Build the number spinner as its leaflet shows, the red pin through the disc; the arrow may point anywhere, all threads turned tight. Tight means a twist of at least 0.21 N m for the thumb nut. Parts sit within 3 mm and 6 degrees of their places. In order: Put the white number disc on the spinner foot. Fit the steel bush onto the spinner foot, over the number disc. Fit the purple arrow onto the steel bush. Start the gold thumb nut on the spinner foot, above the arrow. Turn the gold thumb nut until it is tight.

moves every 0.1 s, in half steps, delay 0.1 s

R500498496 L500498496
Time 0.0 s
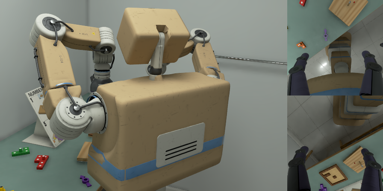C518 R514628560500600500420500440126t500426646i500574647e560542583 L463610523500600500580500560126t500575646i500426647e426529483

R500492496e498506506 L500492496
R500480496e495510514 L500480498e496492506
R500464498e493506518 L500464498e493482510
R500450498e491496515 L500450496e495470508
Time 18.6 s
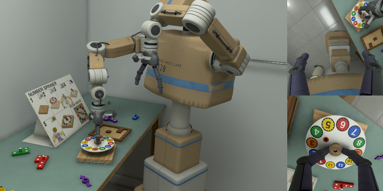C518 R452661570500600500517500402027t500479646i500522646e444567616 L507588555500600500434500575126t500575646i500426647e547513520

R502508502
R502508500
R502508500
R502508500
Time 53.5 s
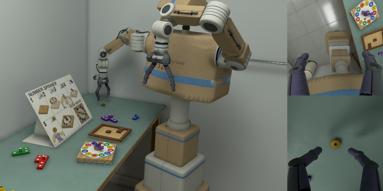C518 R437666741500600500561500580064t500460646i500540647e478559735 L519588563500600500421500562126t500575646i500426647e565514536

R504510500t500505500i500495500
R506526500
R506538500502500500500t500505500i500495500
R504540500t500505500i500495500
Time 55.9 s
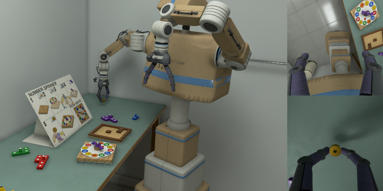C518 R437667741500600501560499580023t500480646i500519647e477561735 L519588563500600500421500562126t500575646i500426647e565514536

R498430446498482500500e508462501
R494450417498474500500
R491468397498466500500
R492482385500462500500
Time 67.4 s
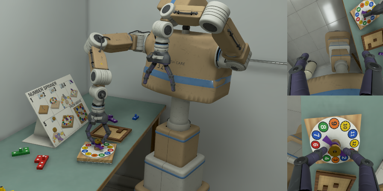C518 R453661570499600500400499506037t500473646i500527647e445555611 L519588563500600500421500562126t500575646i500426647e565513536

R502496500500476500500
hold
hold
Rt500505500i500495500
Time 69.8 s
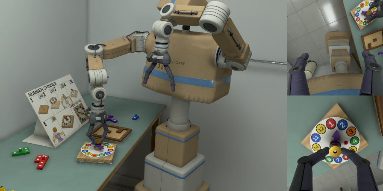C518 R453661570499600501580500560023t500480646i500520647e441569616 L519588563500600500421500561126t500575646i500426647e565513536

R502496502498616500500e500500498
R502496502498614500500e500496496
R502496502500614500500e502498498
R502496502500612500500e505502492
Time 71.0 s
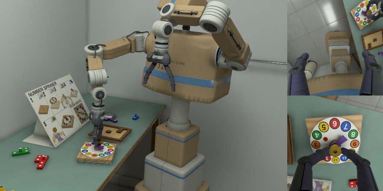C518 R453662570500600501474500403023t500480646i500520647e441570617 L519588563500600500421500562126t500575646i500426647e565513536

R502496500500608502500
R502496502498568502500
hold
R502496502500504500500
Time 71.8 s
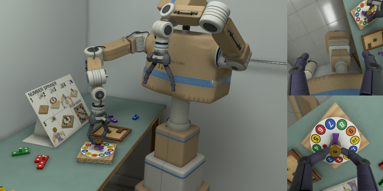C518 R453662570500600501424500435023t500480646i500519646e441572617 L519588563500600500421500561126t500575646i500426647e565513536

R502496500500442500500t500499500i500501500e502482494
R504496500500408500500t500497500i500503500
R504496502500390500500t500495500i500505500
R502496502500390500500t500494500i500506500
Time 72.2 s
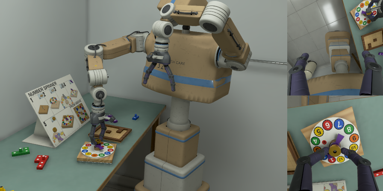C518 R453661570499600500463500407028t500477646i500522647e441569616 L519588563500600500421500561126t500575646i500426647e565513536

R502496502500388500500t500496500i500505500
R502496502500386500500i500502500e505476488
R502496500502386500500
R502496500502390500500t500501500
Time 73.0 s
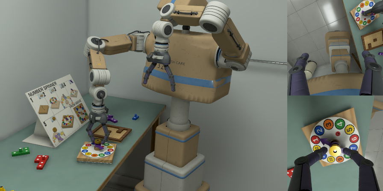C518 R453661570500600500594500467037t500473646i500527647e443560614 L519588563500600500421500562126t500575646i500426647e565513536

R504498502502386500500
R502498502500388500500e505496490
R502496502500388500500
R502496502500390500500e502500496
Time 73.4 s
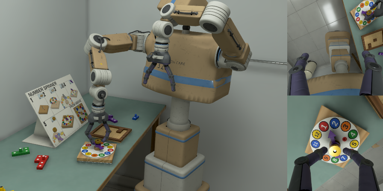C518 R453661570500600500589500546037t500473646i500527647e444557612 L519588563500600500421500562126t500575646i500426647e565513536

R502496500500388500500e500508498
R502498500500390500500e502506500
R502498502500388500500e502502498
R502496502500386500500e502500498
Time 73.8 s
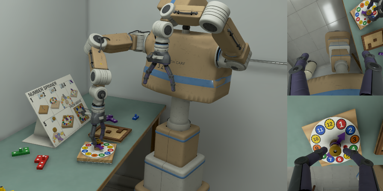C518 R453661570500600500527500596037t500473646i500527647e444557612 L519588563500600500421500562126t500575646i500426647e565513536

R502496502500390500500e500504498
R502498500500388500500e502504496
R502498500502388500500e504508496
R502496502502390500500
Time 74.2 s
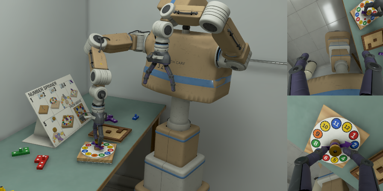C518 R453661570500600500449500586037t500473646i500527647e444557612 L519588563500600500421500562126t500575646i500426647e565513536

R502496502500388500500e502500498
R502496502500388500500e500504498
R502498502500388498500
R502498502500394498500
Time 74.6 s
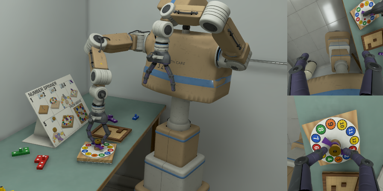C518 R453661570499600500406499533037t500473646i500527647e444557612 L519588563500600500421500561126t500575646i500426647e565513536

R502496500500432500500
hold
R502496500500496500500
R502496502
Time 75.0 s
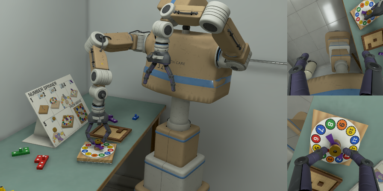C518 R453661570500600501401500483037t500473646i500527647e445555611 L519588563500600500421500562126t500575646i500426647e565513536

hold
Rt500506500i500495500
hold
R502498500500502500500t500506500i500495500
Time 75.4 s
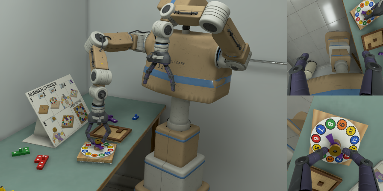C518 R453661570500600500401500483032t500476646i500525647e445554611 L519588563500600500421500562126t500575646i500426647e565513536

Rt500506500i500495500
R502496502500502500500t500501500i500495500
R502496502500508502500t500502499i500499499
R502498502500518502500t500505498i500494498
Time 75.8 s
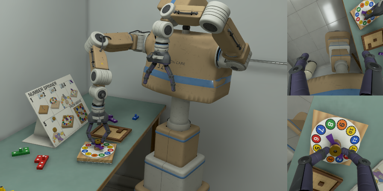C518 R453661570500600500401500485025t500479647i500521647e445555611 L519588563500600500421500562126t500575646i500426647e565513536

R502498500500552500500t500510497i500490497
R502498500500590500500t500511496i500486495
R502498502498610500500
R502496502498612502500
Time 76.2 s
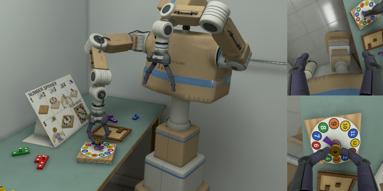C518 R453661570500600501405500530023t500481646i500520646e444557612 L519588563500600500421500562126t500575646i500426647e565513536

R502496502500610502500
R502498502500612500500
R502496502500612500500
R502496502500612502500
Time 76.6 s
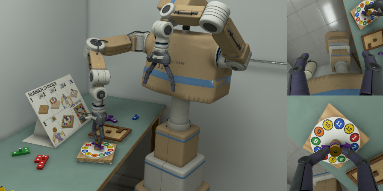C518 R453661570500600500456500590023t500481646i500520646e442562614 L519588563500600500421500561126t500575646i500426647e565513536

R502498502500612502500
R502496502500614500500
R504496502500610500500
R504498502500610502500
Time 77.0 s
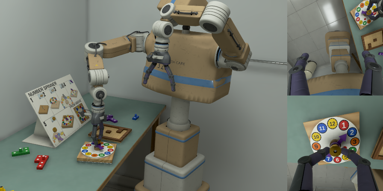C518 R453661570500600500535500594023t500481646i500520646e441567616 L519588563500600500421500562126t500575646i500426647e565513536

R504496502500612502500e504508498
R504496502500612500500e504500494
R504496500500610500500e504498494
R504496500498610502500e502500496
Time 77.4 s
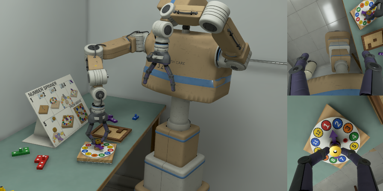C518 R453661570500600501592500540023t500480646i500520646e441569616 L519588563500600500421500561126t500575646i500426647e565513536

R504496502498614502500e500502500
R502496502500612500500e502496498
R502498500500610500500
R504496500500610500500e504502496
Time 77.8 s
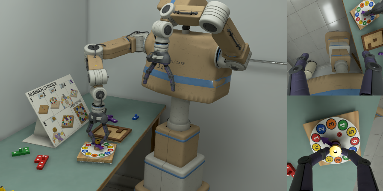C518 R453661570500600500592501460023t500481646i500520646e441569616 L519588563500600500421500562126t500575646i500426647e565513536

R504496500500610500500e504500496
R502496500500614502500e504498496
R502496500500612502500e504500494
R502496500498610502500e502502496
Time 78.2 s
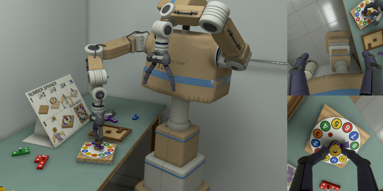C518 R453662570499600501534501406023t500480646i500520646e442570616 L519588563500600500421500562126t500575646i500426647e565513536

R502496500498610500500e500498498
R502498500498614500500
R502496500500614500500
R502496500500606502500e504514502
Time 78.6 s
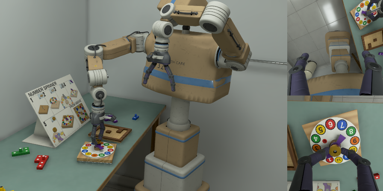C518 R453662570500600500456500410023t500480646i500519646e441570616 L519588563500600500421500562126t500575646i500426647e565513536

R502496502500566502500
hold
R502498500500504500500
hold
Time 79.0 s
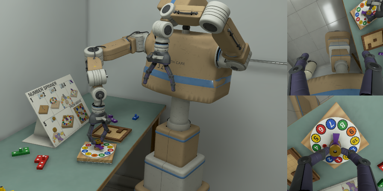C518 R453662570499600501425500434023t500480646i500519646e442572617 L519588563500600500421500561126t500575646i500426647e565513536

R502496502
hold
hold
R502496500500492500500t500508498i500491498
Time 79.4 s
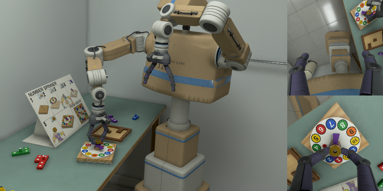C518 R453662570500600501425500434023t500480646i500519646e442572617 L519588563500600500421500562126t500575646i500426647e565513536

R502496500500476500500t500503499i500497499
R502496500500440500500t500499500i500501500
R502496500500408500500t500497500i500503500
R502496502500392500500t500495500i500505500
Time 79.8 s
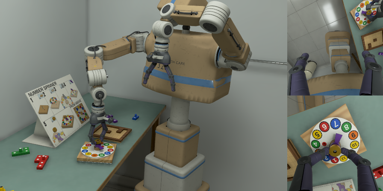C518 R453662570500600501448500414026t500478646i500521646e442571617 L519588563500600500421500562126t500575646i500426647e565513536

R502496502500390500500t500494499i500506500e503476492
R502496502500390500500i500504500
R504496502500390500500t500498500
R504498502502388500500
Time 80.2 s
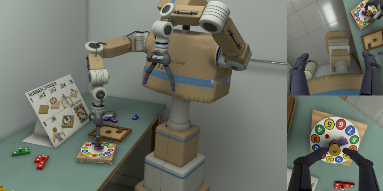C518 R453661570499600500525500403038t500472646i500526646e442567616 L519588563500600500421500561126t500575646i500426647e565513536

R502498502502390500500t500501500
R502496500500388500500e509472485
R502496502500390498500
R502496502502388498500
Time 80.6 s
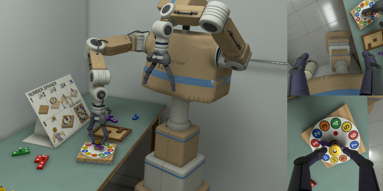C518 R453661570499600500582501442037t500473646i500526646e443562614 L519588563500600500421500562126t500575646i500426647e565513536

R502498502502390500500
R502496502500390500500
R502496502500390500500e504494494
R504496502500388500500e502500496
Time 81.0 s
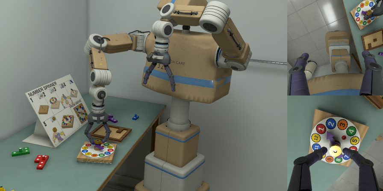C518 R453661570499600501595500530037t500473646i500526646e444557612 L519588563500600500421500562126t500575646i500426647e565513536

R502498502500390500500e502502498
R502498502500390500500e502500496
R502498500500388500500e502504498
R502496500500388500500e500506498
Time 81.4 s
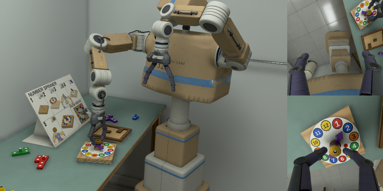C518 R453661570499600500544500590037t500473646i500526646e444557612 L519588563500600500421500562126t500575646i500426647e565513536

R502496502502388500500
R504496502502388500500e504502494
R504498502500386500500e498508498
R502498502500388498500e498508500
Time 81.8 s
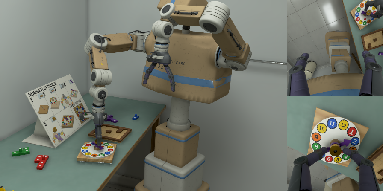C518 R453661570499600501465499594037t500473646i500526646e445557611 L519588563500600500421500562126t500575646i500426647e565513536

R500496500500388498500e502500496
R502496500500390500500e502502494
R502498502500386500500
R502498502500390500500
